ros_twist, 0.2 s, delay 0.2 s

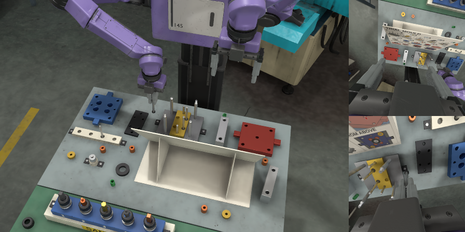R 334 -106 975, 0 -1 -100, 0 -100 1, 6. L 499 184 1334, 0 0 -100, 0 -100 0, 94. Base. Camera 1202 211 1975, -62 -17 -77, -26 97 0

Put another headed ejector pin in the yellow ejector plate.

right_twist: {linear: {x: -0.045, y: 0.099, z: -0.081}, angular: {x: 0.00, y: 0.00, z: 0.00}}
right_gripper: {position: 0.000}
left_twist: {linear: {x: 0.000, y: 0.000, z: 0.000}, angular: {x: 0.00, y: 0.00, z: 0.00}}
left_gripper: {position: 0.094}
cmd_vel: {linear: {x: 0.000, y: 0.000}, angular: {z: 0.00}}
